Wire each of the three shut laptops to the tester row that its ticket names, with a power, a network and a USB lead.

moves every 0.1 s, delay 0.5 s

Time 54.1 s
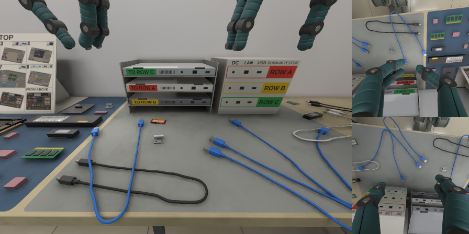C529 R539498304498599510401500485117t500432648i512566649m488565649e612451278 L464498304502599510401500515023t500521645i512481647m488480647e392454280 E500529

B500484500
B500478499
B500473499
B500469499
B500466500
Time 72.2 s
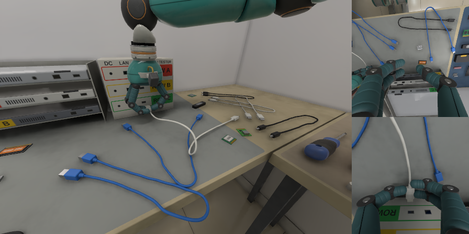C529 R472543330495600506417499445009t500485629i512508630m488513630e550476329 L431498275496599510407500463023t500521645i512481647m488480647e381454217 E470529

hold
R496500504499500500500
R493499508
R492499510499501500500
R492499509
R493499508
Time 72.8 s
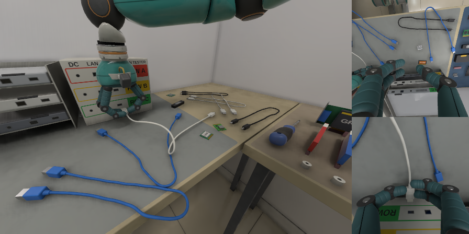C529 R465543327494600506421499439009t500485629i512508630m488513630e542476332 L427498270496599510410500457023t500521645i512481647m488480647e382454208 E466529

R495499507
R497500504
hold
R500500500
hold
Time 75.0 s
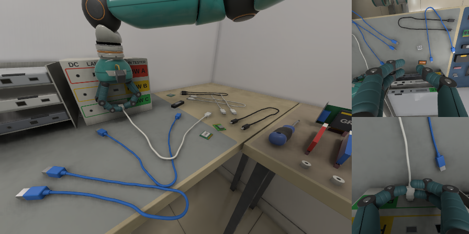C529 R459543335494600504420498439009t500485629i512508630m488513631e537477331 L427498270495599510410500457023t500521645i512481647m488480647e382454209 E466529

R496499507
hold
hold
hold
R496499506
R496499507
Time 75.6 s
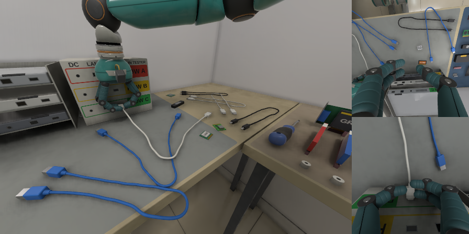C529 R459543336494600504420498439008t500485629i512507630m488513631e537477331 L427498270495599510410500457023t500521645i512481647m488480647e382454209 E466529

hold
hold
hold
R496498508
R496497509
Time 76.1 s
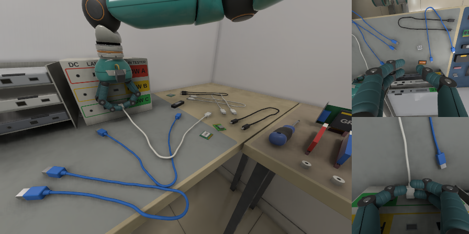C529 R458543336494600504420498439008t500485630i512507630m488513631e536477331 L427498270495599510410500457023t500521645i512481647m488480647e382454209 E466529

R496498509
R496500508
R496501508
hold
R495502508
hold
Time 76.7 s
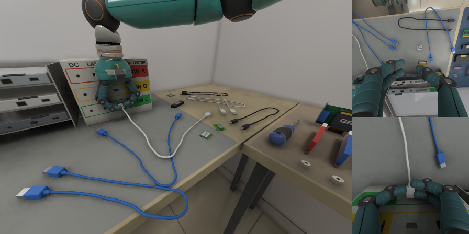C529 R458542337494600504420498439008t500485630i512508630m488513631e536477331 L427498270495599510410500457023t500521645i512481647m488480647e382454209 E466529

R495501507
R495500507
R496499508
hold
hold
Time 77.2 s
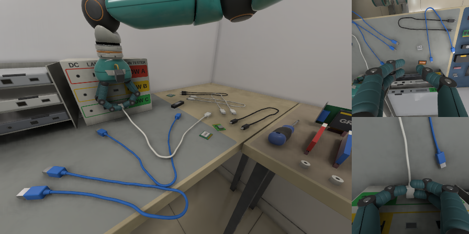C528 R458543337494600504420498440008t500485630i512508630m488513631e536477331 L427498270495599510410500457023t500521645i512481647m488480647e382454209 E466529

R498500505
R499501502t500515490i500491494m500487492
R500501501t500503497i500503499m500498497
Rt500494500i500512500m500506499
Rt500493500i500513501m500508499
R499499501t500492501i500512502m500507500
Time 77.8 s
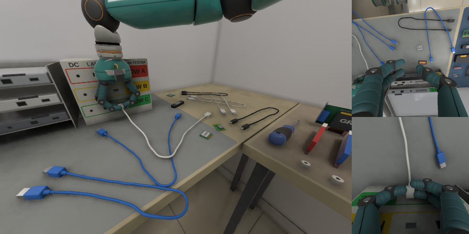C528 R458543337494600504420498440008t500485630i512508630m488513631e536477331 L427498270495599510410500457023t500521645i512481647m488480647e382454209 E466529

R500494499t500496500i500505501
R501489498t500499500m500501500
R502485497t500501500
R503481496e504487502
R506472493e506482502
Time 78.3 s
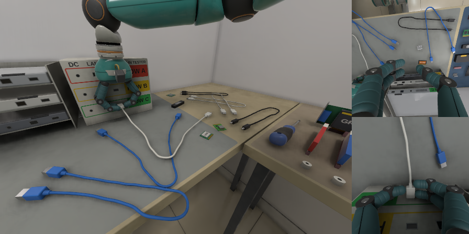C529 R458543337493600505420498440018t500481629i512516630m488517630e537477331 L427498270496599509410500457023t500521645i512481647m488480647e382454208 E466529

R508462489e508479502
R510456487e510477502
R513456486e511477502
R522461490500502500500
R532470494500503500500
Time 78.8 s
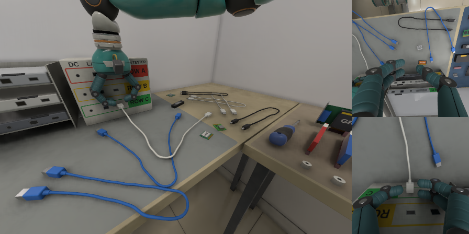C529 R459536335493600505420497440026t500478630i512521631m488521630e538474331 L427498270496599509410500457023t500521645i512481647m488480647e382454208 E466529

R542479498500504499500
R548484500500504499500
R551486501501504499500
R550486501501505500500
R550486501500505499500
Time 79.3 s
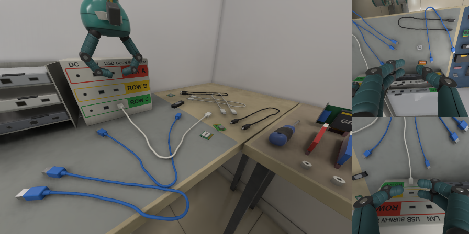C529 R466515329493600505420497440025t500479630i512521631m488521630e545462333 L427498270496599509410500457023t500521645i512481647m488480647e382454208 E466529

R548487501500504499500e547485486
R539489500501503499500
R527492500501503499500
R513496500
R504499501
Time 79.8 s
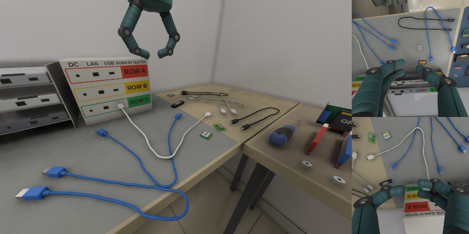C529 R491505329493599508415498447025t500479630i512521631m488521630e569456332 L427498270496599510410500457023t500521645i512481647m488480647e382454208 E466529

hold
R500500500
L502502503500499500500
L509513516500495500500
L517526531500491499500
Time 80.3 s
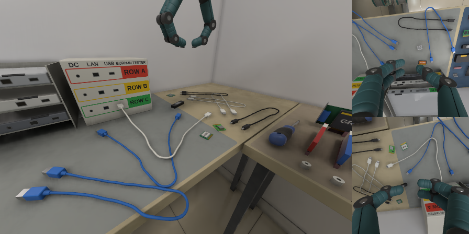C529 R509501329495599509412500452025t500479630i512521631m488521630e586451326 L427498270496599510410500457023t500521645i512481647m488480647e382454208 E466529

L523533539500489499500
L523532539501489499500
L523531538501489499500
L522532538501489499500
L522533539502488499500
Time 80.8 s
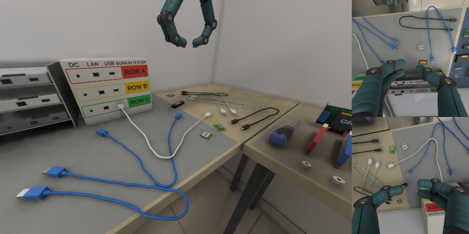C529 R509500329495599509412500452025t500479630i512521631m488521630e586451326 L429500272495599509411500454023t500521645i512481647m488480647e383456212 E466529

L522533539502489499500
L522533538501490500500e528516530
L520533535501492500500e529515528
L516528527502495500500e523514519
L510522518e516512512
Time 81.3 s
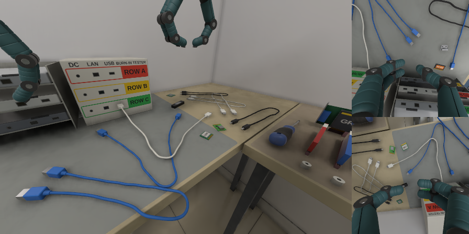C529 R509500329495599509412500452025t500479630i512521631m488521630e586451326 L441517293496600508423502437023t500521645i512481647m488480647e393466233 E466529

L505511510501499500500
hold
hold
hold
hold
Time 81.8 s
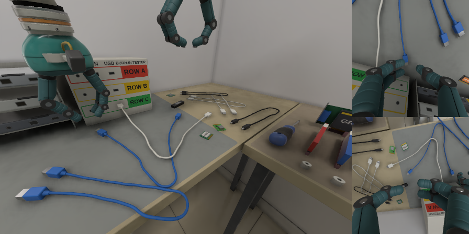C529 R509501329495599509412500452025t500479630i512521631m488521630e586451326 L452534312495599509434504425023t500521645i512481647m488480647e407475248 E466529

hold
L502508500
L504515499500500499500
L504517499
L502515500
L501513500
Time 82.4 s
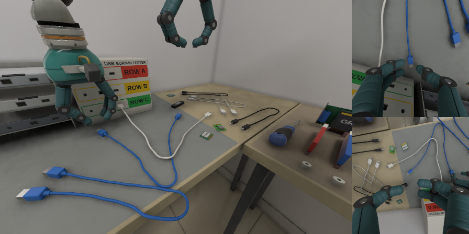C529 R509501329495599509412500452025t500479630i512521631m488521630e586451326 L454537314495599510435504424023t500521645i512481647m488480647e410477250 E466529

L500511500
L500510500
L500510500
L500507500
L500505500
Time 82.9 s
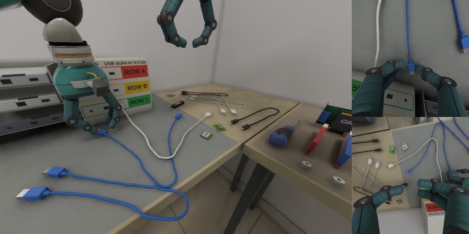C529 R509501329495599509412500452025t500479630i512521631m488521630e586451326 L455544314496599510435505424023t500521645i512481647m488480647e411481250 E466529

hold
hold
hold
Lt500496501i500506500m500505500
hold
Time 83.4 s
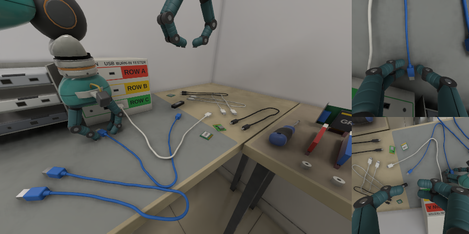C529 R509501329495599509412500452025t500479630i512521631m488521630e586451326 L455549314496599510435505424023t500520645i512481647m488480647e411483250 E466529

Lm500505500
Lt500494500i500506500m500506500
Lt500494500i500506500m500505500
Lt500494500i500506500m500506500
Li500506500m500503500
Lt500499499i500506499m500501499
Li500507499
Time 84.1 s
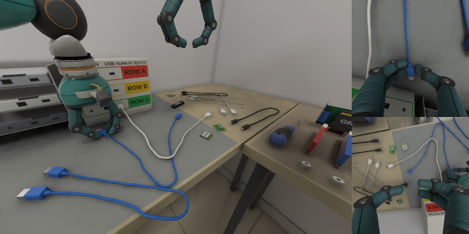C529 R509501329495599509412500452025t500479630i512521631m488521630e586451326 L455549314496599509435504424016t500519646i512486647m488485647e411483250 E466529

Li500508499
Lt500492498i500505498m500505499
Lt500487496i500507496m500509497
Lt500483494i500510495m500512496
hold
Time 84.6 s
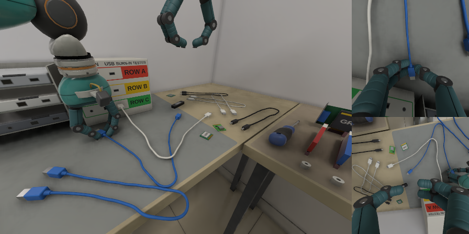C529 R509501329495599509412500452025t500479630i512521631m488521630e586451326 L455548314496599509435504424009t500517647i512491648m488488647e411483250 E466529

Lt500485494
hold
hold
R512500509 L500498500
R525500518 L500490500
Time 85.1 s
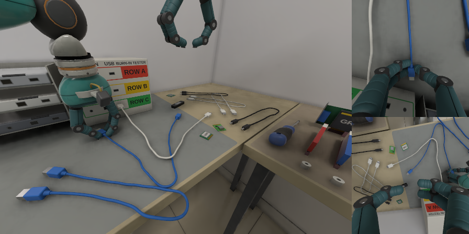C529 R509501329495599509412500452025t500479630i512521631m488521630e586451326 L455549314496599510435505424007t500515646i512493647m488489647e411483250 E466529

R531500521 L501481500
R528500519 L502474500
R517500512 L505468500500504500500
L508465500500509500500e501478504
L512470500500517500500
L513481501500523500500
